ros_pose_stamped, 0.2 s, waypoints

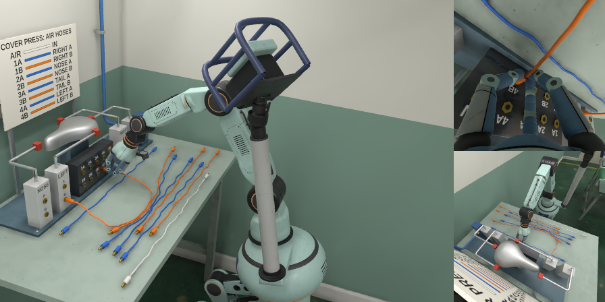R 597 0 59, 49 9 -87, -17 99 0, 5, tips 0 -19 147, 8 0 149, -2 4 147. Base. Camera -206 1296 919, 23 -87 -44, -95 -30 10
pose: {position: {x: 0.5974, y: -0.0004, z: 0.0589}, orientation: {x: -0.082, y: 0.963, z: 0.023, w: 0.256}}
gripper: {position: 0.0048}
thumb: {thumb_x: 0.0000, thumb_y: -0.0191, thumb_z: 0.1471}
index: {index_x: 0.0078, index_y: -0.0002, index_z: 0.1489}
middle: {middle_x: -0.0021, middle_y: 0.0038, middle_z: 0.1475}
base: {forward: 0.0000, left: 0.0000, turn_left: 0.000}

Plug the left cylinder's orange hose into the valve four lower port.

pose: {position: {x: 0.5954, y: 0.0005, z: 0.0584}, orientation: {x: -0.079, y: 0.964, z: 0.021, w: 0.254}}
gripper: {position: 0.0137}
thumb: {thumb_x: 0.0000, thumb_y: -0.0311, thumb_z: 0.1446}
index: {index_x: 0.0070, index_y: 0.0044, index_z: 0.1466}
middle: {middle_x: -0.0069, middle_y: 0.0043, middle_z: 0.1464}
base: {forward: -0.0001, left: 0.0000, turn_left: -0.001}
